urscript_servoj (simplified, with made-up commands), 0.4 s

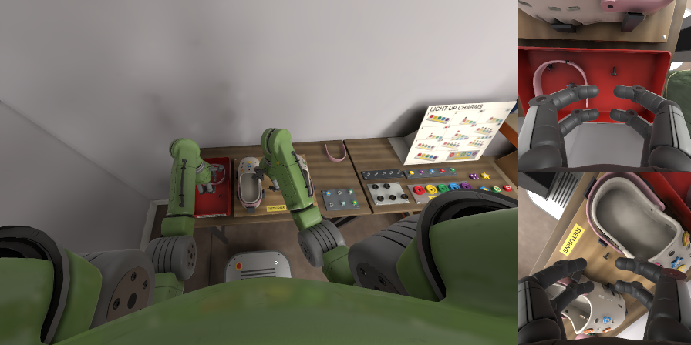R joints -18 -24 67 71 120 151 98, 429 -75 123, 0 4 -100, 78 62 2, 36, tips 18 -30 132, 18 22 131, -18 22 131, -18 -23 131. L joints 1 -34 87 47 48 -124 43, 452 179 85, 0 -9 -100, -100 1 0, 18, tips 19 18 130, 18 -15 129, -18 -15 129, -18 15 129. Torso joints 756. Base. Head -5 60. Camera 99 -5 776, 50 -4 -87, -9 -100 0
right: servoj([-0.3101, -0.4159, 1.1713, 1.2422, 2.0982, 2.6298, 1.7077])
right: rq_move(183)
right: set_thumb([0.018, -0.030, 0.132])
right: set_index([0.018, 0.022, 0.131])
right: set_middle([-0.018, 0.022, 0.131])
right: set_ring([-0.018, -0.023, 0.131])
left: servoj([0.0113, -0.5859, 1.5128, 0.8124, 0.8441, -2.1557, 0.7452])
left: rq_move(219)
left: set_thumb([0.019, 0.018, 0.130])
left: set_index([0.018, -0.015, 0.129])
left: set_middle([-0.018, -0.015, 0.129])
left: set_ring([-0.018, 0.015, 0.129])
set_torso([0.756])
set_base([0.000, 0.000, 0.0000])
set_head([-0.0856, 1.0469])

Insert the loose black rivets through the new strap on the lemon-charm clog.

right: servoj([-0.2237, -0.3386, 0.9674, 1.3356, 2.1932, 2.5363, 2.1793])
right: rq_move(209)
right: set_thumb([0.018, -0.019, 0.131])
right: set_index([0.018, 0.018, 0.131])
right: set_middle([-0.018, 0.018, 0.131])
right: set_ring([-0.018, -0.018, 0.131])
left: servoj([-0.0091, -0.6809, 1.4957, 0.8478, 0.7575, -2.0362, 0.6883])
left: rq_move(214)
left: set_index([0.018, -0.018, 0.131])
left: set_middle([-0.018, -0.018, 0.131])
left: set_ring([-0.018, 0.018, 0.131])
set_base([0.000, 0.000, 0.0003])
set_head([-0.0830, 1.0461])
